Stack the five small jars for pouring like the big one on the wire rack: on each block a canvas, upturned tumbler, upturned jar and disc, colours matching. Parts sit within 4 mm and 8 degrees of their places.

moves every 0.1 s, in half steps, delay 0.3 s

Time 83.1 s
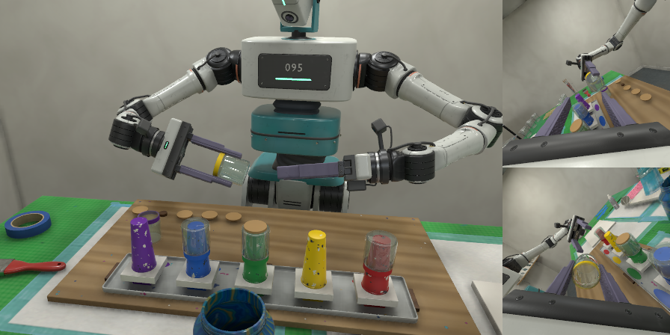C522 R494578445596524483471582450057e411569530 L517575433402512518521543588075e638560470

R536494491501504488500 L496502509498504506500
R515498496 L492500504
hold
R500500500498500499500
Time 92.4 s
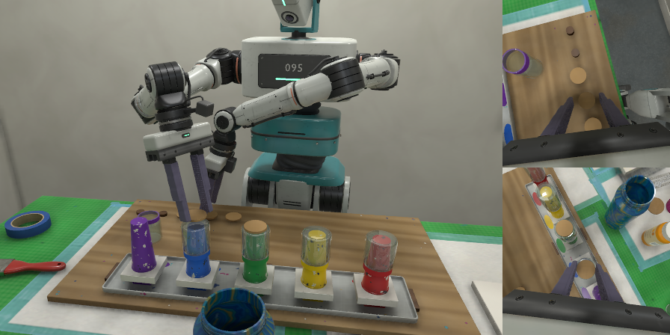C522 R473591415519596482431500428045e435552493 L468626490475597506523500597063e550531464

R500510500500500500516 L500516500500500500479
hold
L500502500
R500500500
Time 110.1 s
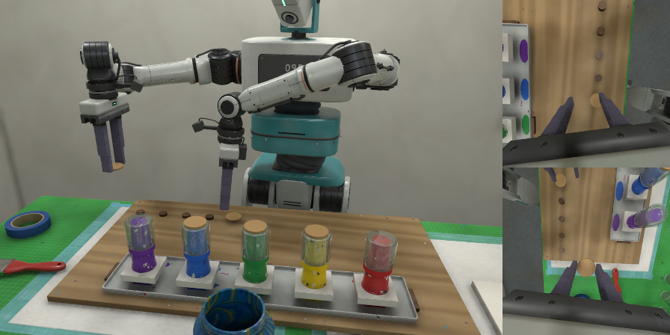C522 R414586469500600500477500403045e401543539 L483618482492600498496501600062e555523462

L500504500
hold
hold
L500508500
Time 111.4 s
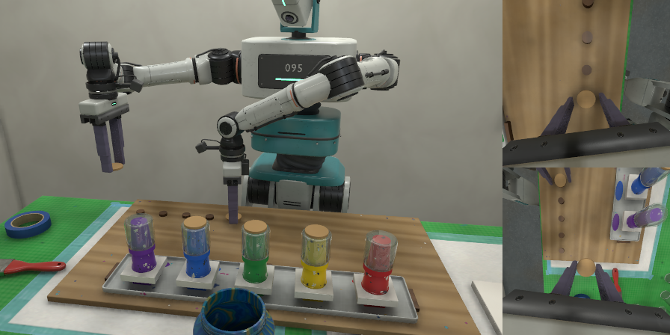C522 R414586469500600500477500403045e401543539 L487632488500600500497500600062e550531464

hold
R501500498 L500498500
R506500492 L501488498500500500497
R510500483 L506472495500502500497
R523500462e509492467 L522448476500502500497
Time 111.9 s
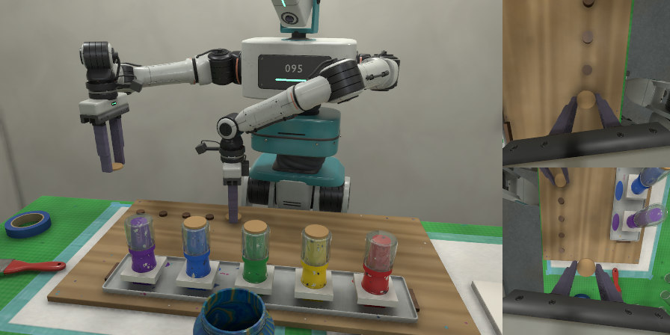C522 R414586469500600500477500403045e401543539 L487632487500600500497500600045e550532464

R535500441e515478449 L540432455500504500497
R544498426e526482427 L560434430500506500497
R548500416e534486419 L575444416500508500500
R552500412e540482421 L584452408501508498500
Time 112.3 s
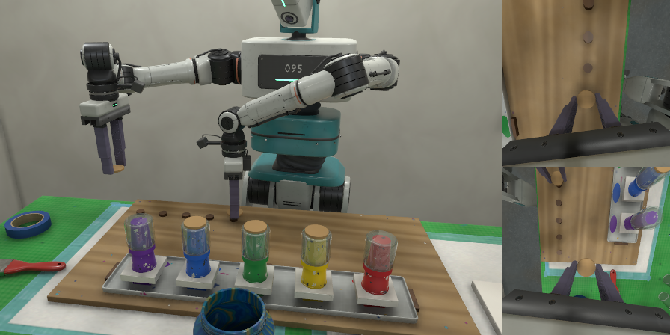C522 R416587465500600500476500403045e402543535 L489626485500600500498500600044e553528462

R550498410e546480422 L585458406501508498500
R548498414 L585462406501508498500
R548500416 L585462403498508499500
R545502421 L586462405498510499500
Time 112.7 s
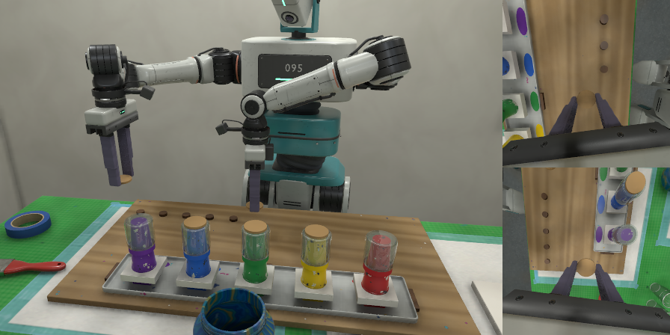C522 R426586447500600501476501403045e409538517 L504613468499600500504500600045e574519455

R540506431 L586462405500510497500
R530516448 L585462403501510498500
R520524462 L584462405500508500500
R510522480 L585462406498508499500
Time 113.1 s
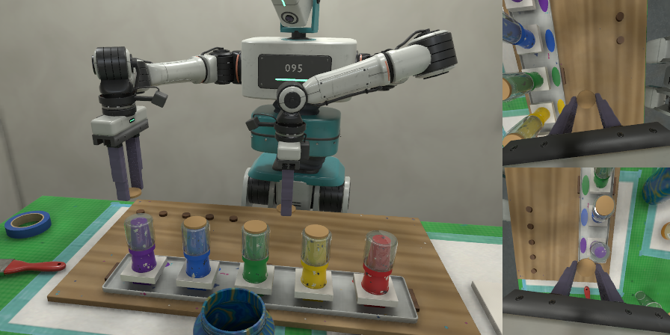C522 R437586429500600501477501403045e423535501 L523604447499600500511500599045e595516453

R503514492 L584460405498510499500
L581462408498508499500e530492509
R500502500 L578468413498506499500
L564482428498506499500
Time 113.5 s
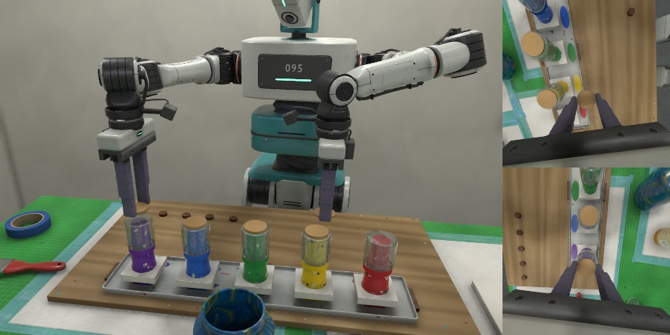C522 R442590420500600500476500403045e431536494 L542596426500600501517500599045e610516455

L550500445
L529510467498504499500
L512514487
L502510497
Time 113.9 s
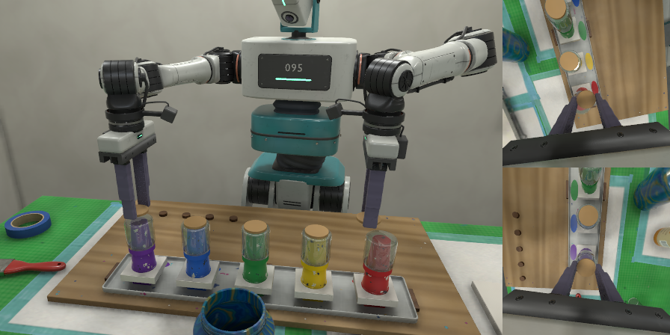C522 R442591420500600500477500403045e431536494 L558589408499600501522500597045e615516457

hold
hold
hold
hold
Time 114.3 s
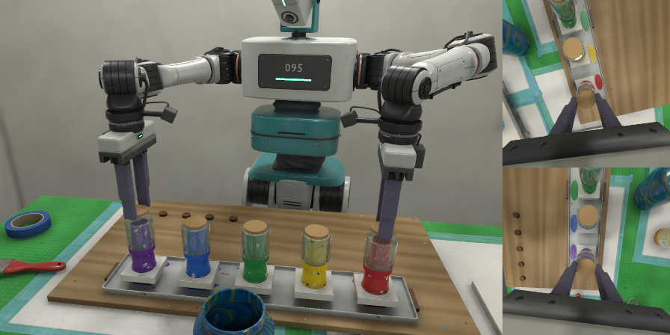C522 R442591420500600500477500403045e431536494 L562591404500600500524500597045e616518456

R500506500 L500504500
R500510500 L500510500
R499514502 L500514500
R499516502 L500514500
R500514500 L500512500
R500510500500500500515 L500510500500500500515
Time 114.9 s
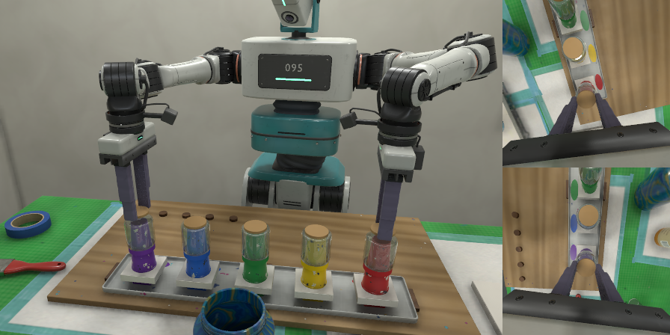C522 R442592420500600500477500403045e431537494 L562592404500600500524500597045e616519456

hold
hold
hold
hold
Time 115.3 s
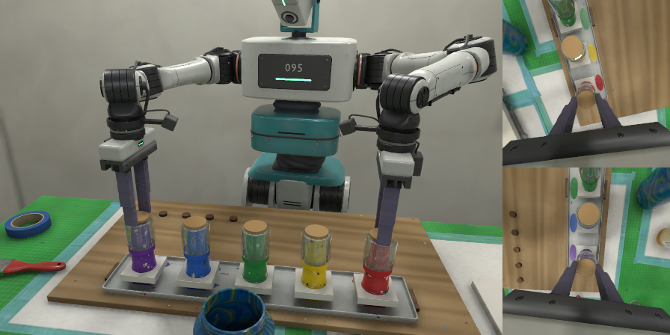C522 R442595420500600500477500403045e431538494 L562595404500600500524500597045e616520456

hold
R500498500
R499486502 L500488503
R500472507 L504474508
R500466534 L516466529
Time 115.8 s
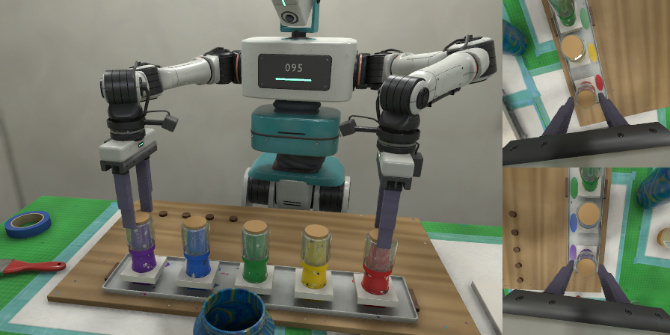C522 R442595420500600500477500403060e430538494 L562595404500600500524500597060e616520456

R499468563 L532468555
R498488585 L542486575
R498508592500500500540 L545506582500500500540e573496538
R498520585 L542518575e562498537
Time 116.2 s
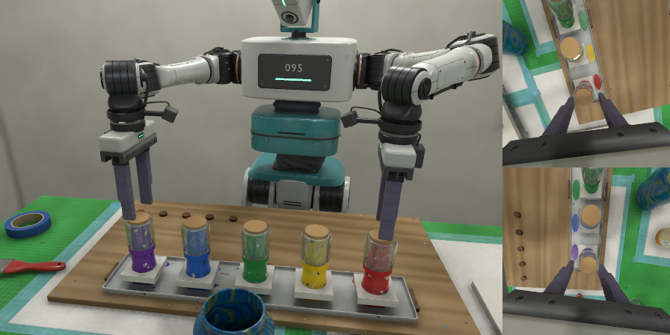C522 R442591423500600500477500403060e427536496 L564591406500600500524500597060e619518457

R498520570 L534520562e548506530
R499514549 L521514540
R500508527 L512508521
R501506513 L506504509
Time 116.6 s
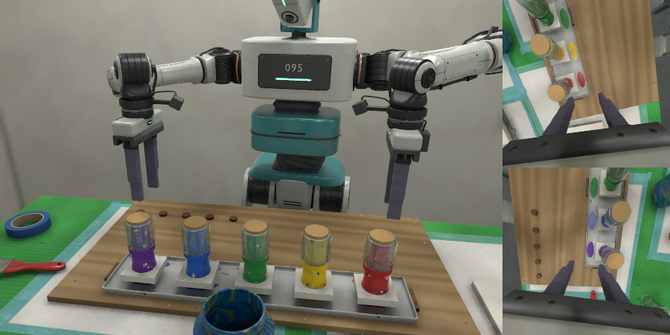C522 R441590442499600499477499403060e414539510 L573590423500600499524501597063e635516466

hold
R500500500
hold
hold
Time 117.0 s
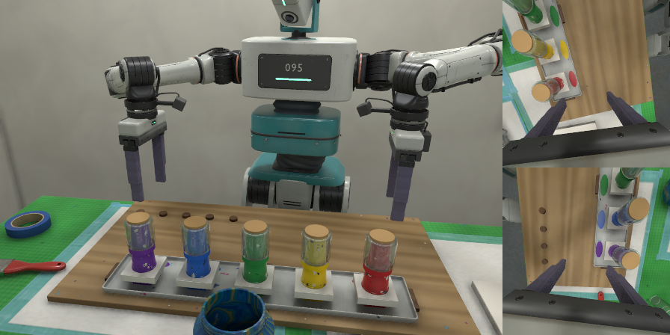C522 R441593449500600499477499403100e410541516 L576593429500600499524501597100e640517469

hold
hold
hold
hold
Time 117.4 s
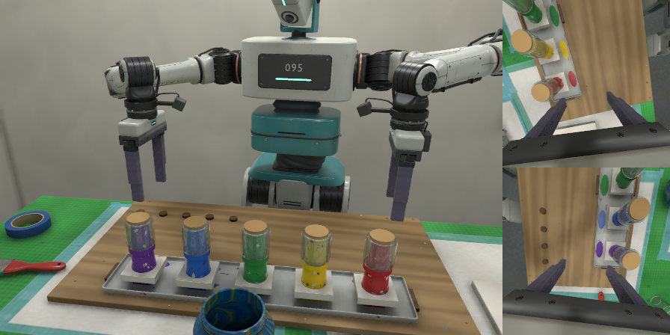C522 R441593449500600500477500403100e410541516 L576593429500600500524500597100e639517469

hold
hold
hold
hold
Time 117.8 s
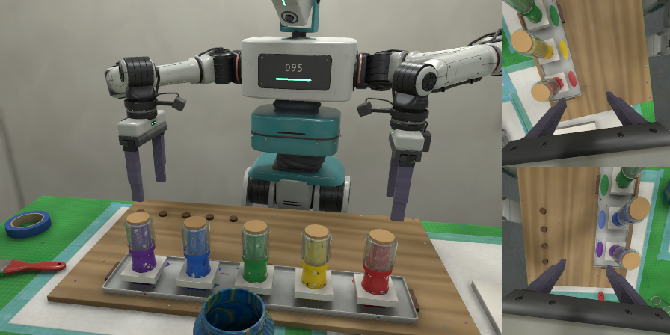C522 R441593449500600500477500403100e410541516 L576593429500600500524500597100e639517469

hold
hold
hold
hold
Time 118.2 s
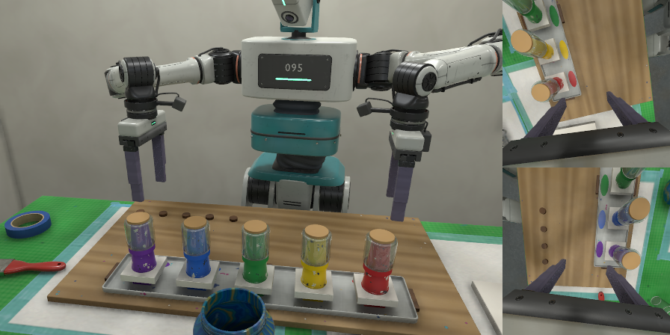C522 R441593449500600500477500403100e410541516 L576593429500600500524500597100e639517469

done
